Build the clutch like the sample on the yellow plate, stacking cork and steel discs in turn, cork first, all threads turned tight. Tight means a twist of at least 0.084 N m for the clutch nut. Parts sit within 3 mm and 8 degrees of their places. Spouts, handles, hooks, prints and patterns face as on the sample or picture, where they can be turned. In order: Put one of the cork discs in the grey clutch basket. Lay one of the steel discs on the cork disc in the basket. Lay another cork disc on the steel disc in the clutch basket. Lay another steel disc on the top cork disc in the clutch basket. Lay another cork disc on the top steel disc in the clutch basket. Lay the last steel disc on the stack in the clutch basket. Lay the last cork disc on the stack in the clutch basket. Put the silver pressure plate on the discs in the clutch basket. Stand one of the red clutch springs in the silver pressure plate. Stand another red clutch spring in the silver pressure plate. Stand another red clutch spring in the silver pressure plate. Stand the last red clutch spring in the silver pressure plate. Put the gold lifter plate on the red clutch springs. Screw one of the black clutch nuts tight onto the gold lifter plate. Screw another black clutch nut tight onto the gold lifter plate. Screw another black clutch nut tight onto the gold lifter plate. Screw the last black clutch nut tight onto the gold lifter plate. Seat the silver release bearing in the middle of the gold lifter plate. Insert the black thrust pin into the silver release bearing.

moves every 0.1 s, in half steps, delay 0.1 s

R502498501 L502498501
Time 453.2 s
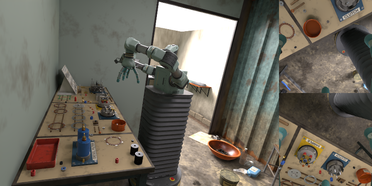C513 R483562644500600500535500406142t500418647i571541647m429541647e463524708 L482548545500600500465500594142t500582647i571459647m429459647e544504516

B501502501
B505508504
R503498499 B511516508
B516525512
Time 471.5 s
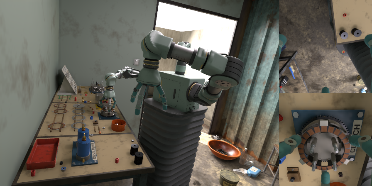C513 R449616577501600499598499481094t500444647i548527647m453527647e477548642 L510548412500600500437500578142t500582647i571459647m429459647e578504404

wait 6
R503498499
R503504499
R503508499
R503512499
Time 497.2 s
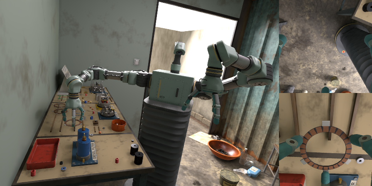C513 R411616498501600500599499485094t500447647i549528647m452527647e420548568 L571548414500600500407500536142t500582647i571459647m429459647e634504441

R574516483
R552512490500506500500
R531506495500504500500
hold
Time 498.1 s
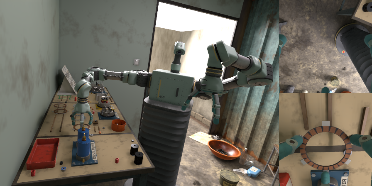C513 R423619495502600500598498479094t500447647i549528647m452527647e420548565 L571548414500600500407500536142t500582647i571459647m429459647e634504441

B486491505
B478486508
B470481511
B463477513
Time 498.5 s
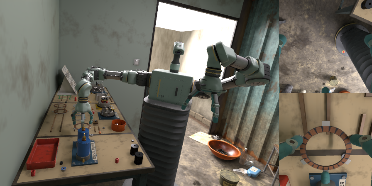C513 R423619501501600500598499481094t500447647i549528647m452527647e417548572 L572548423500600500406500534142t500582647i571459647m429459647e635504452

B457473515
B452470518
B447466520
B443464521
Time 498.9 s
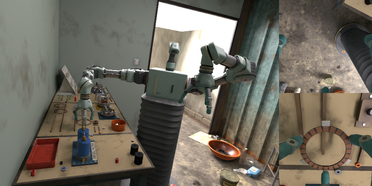C513 R420619517501600500599499486094t500447647i549528647m452527647e412548587 L574548446500600500404500529142t500582647i571459647m429459647e635504478

B440462522
B439460523
B437459523
B437459523
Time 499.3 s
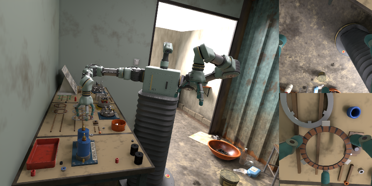C513 R416619537501600500600499493094t500447647i549528647m452527647e403548605 L574548476500600500403500523142t500582647i571459647m429459647e633504511

B438461523
B440462522
B443464521
B447465520
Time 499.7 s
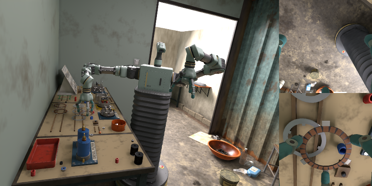C513 R411619556502600500600498499094t500447647i549528647m452527647e394548623 L572548506500600500401500517142t500582647i571459647m429459647e629504544

B451469518
B456472516
B463477513
B470480511
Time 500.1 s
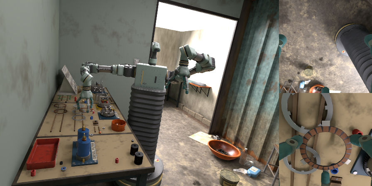C513 R407619569502600500600498503094t500447647i549528647m452527647e388548634 L569548525500600500401500513142t500582647i571459647m429459647e625504564

B477486509
B484490506
B492495503
hold
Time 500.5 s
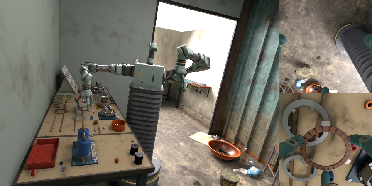C513 R404619575502600500600498505094t500447647i549528647m452527647e383548641 L568548536500600500401500510142t500582647i571459647m429459647e622504578

hold
hold
R501496505
hold
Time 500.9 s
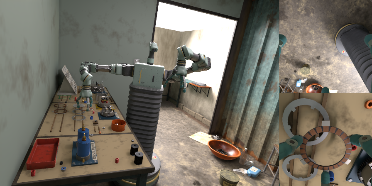C513 R404619575501600501600499505094t500447647i549528647m452527647e383548642 L568548535500600500401500510142t500582647i571459647m429459647e622504578

hold
hold
hold
hold
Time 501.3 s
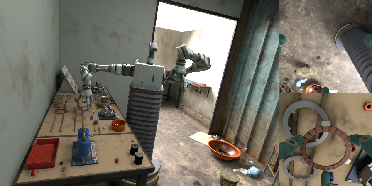C513 R404619575502600500600498505094t500447647i549528647m452527647e383548642 L568548535500600500401500510142t500582647i571459647m429459647e622504578

hold
hold
hold
R505488503
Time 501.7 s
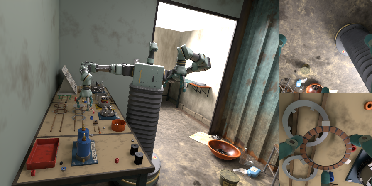C513 R404619575502600500600498505094t500447647i549528647m452527647e383548642 L568548535500600500401500510142t500582647i571459647m429459647e622504578

R514478503500502500500
R531462502500504500500
R551448504500508500500
R576434504500512500500
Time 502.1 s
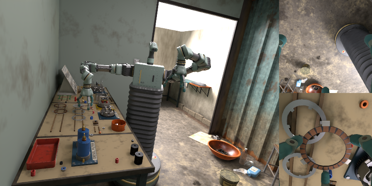C513 R408615575502600500600498504094t500447647i549528647m452527647e383547641 L568548535500600500401500510142t500582647i571459647m429459647e622504578

R597424507500516500500
R613420507500518500500
R622422508500520500500
R628430509500520500500
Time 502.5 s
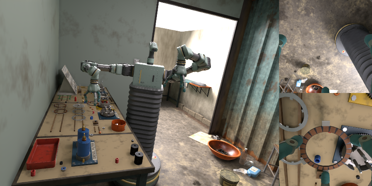C513 R423604576501600500600499495094t500447647i549528647m452527647e384545635 L568548535500600500401500510142t500582647i571459647m429459647e622504578

R628442509500520500500
R621462510500518500500
R606484508500516500500e535498419
R578510508500512500500e529504438
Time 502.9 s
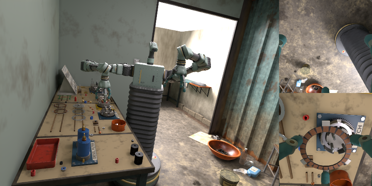C513 R442597577501600500599499484094t500447647i549528647m452527647e389544623 L568548535500600500401500510142t500582647i571459647m429459647e622504578

R550530505500508500500
R525544505
R511550504
R503552502
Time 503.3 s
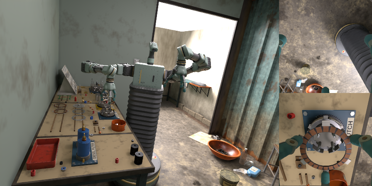C513 R448601577501600500598499481094t500447647i549528647m452527647e391545618 L568548535500600500401500510142t500582647i571459647m429459647e622504578

R503552502
R502552501
R501552503
R501546503
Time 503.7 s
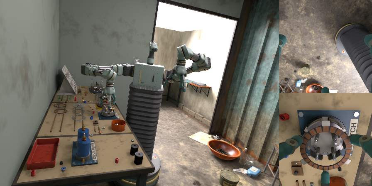C513 R449611577501600500598499481094t500447647i549528647m452527647e391550618 L568548535500600500401500510142t500582647i571459647m429459647e622504578

R501536503
R501522503
hold
hold
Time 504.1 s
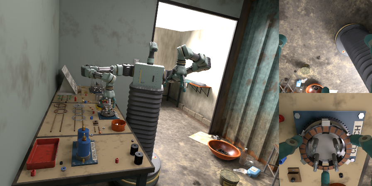C513 R449616578501600500598499481094t500447647i549528647m452527647e391553618 L568548535500600500401500510142t500582647i571459647m429459647e622504578

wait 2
R502498501
R502498501498500499500
R503502499
R503506499
R502510501
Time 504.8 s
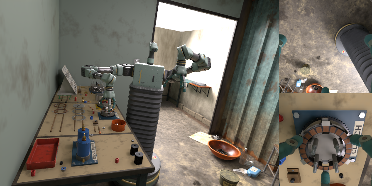C513 R449617577501600499598499481094t500447647i549528647m452527647e391554619 L568548535500600500401500510142t500582647i571459647m429459647e622504578

R502510501
R501512503
R501512503
R501512503
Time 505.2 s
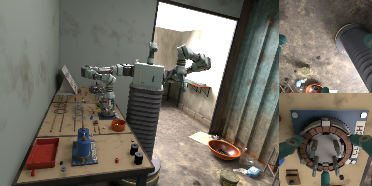C513 R449619577501600499598498481094t500447647i549528647m452527647e391555619 L568548535500600500401500510142t500582647i571459647m429459647e622504578

R500512500
R502510501
R502512501
R501512503
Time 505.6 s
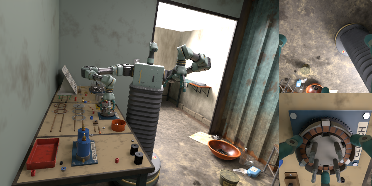C513 R449621577501600499598499481094t500447647i549528647m452527647e391556619 L568548535500600500401500510142t500582647i571459647m429459647e622504578

R501512503
R501508503
R501496503
hold
hold
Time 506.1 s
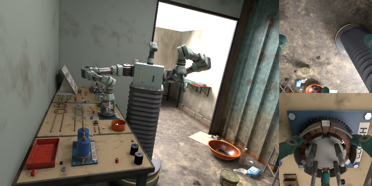C513 R449622577501600499598499481094t500446647i549528647m452527647e391556619 L568548535500600500401500510142t500582647i571459647m429459647e622504578

hold
hold
hold
Ri481489498
R502498501t500509499i486492499m512493499
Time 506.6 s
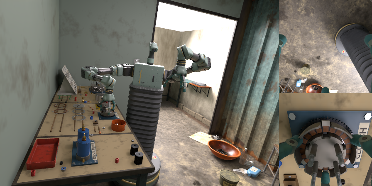C513 R449622577501600499598498481094t500446647i549528647m452527647e391556619 L568548535500600500401500510142t500582647i571459647m429459647e622504578

Rt500499500i496498500m502499500
Rt500494500i503502500m496503500
Rt500493500m495504500
Rt500493500i504503500
Rt500495500
hold
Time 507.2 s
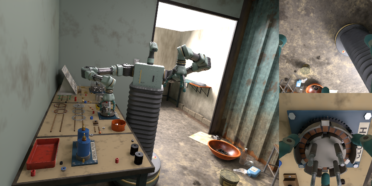C513 R449622577501600499598499481105t500439647i552530647m448530647e391556619 L568548535500600500401500510142t500582647i571459647m429459647e622504578

R501496503m500500499
R501488503t500501500
R501474503t500502500
R502452501
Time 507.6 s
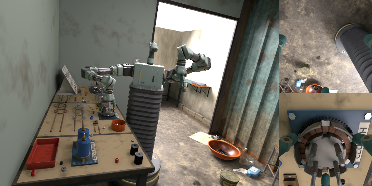C513 R449621577501600499598499481106t500438647i553531647m448530646e391556619 L568548535500600500401500510142t500582647i571459647m429459647e622504578

R502434501
R501418503
R499410502t500504500i497498500m505497501
R494406499
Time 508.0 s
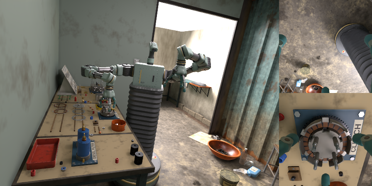C513 R449614577501600499598498481106t500439647i553531647m447530646e391552619 L568548535500600500401500510142t500582647i571459647m429459647e622504578

R486410492t500504500i497498500m505497500
R465428480500498500500i496498500m504498500
R444450465500496500500t500502500i496498500
R419482452500494500500t500502500m501499500
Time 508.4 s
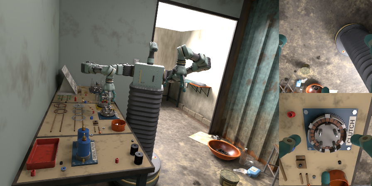C513 R447600576501600499598498481096t500443647i549529647m453527647e390546619 L568548535500600500401500510142t500582647i571459647m429459647e622504578

R402508442500492500500t500503500i498499500
R392530436500492500500t500501500i497498500m504497500
R390544435500490500500t500507500i490494499m511494499
R390554435502492501500t500502500i497498500m503498500
